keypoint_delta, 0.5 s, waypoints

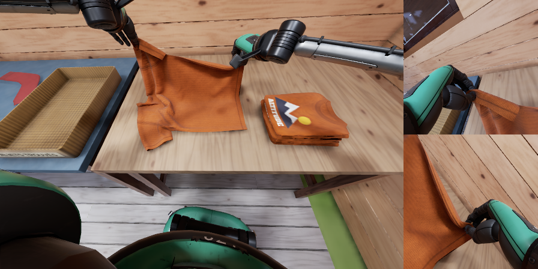R 125 279 492, 1 90 43, -36 -40 84, 0, tips 18 46 122, 22 60 126, 4 56 124, -12 53 122, -27 55 109. L -224 194 500, 1 90 44, 45 39 -80, 0, tips 15 -46 121, 20 -59 125, 4 -56 125, -12 -53 121, -28 -55 109. Base. Head 11 46. Camera 1222, -3 84 55, 100 4 0

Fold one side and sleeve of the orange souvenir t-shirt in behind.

R501558558500500498500500498t501524487i498482492m500494497r500501500l500500500 L501555559501502497501502497t504477488i501517494m500507496r500500500l500500500 B500500500
